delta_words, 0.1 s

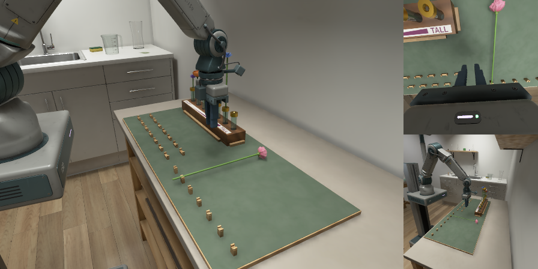R 22 322 738, 0 100 0, 44 0 -90, 17. Base. Camera 1273, -1 44 90, 100 2 0

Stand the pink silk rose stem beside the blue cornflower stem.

R down 18 near 38 tipnear 7 tipleft 14 B500500500
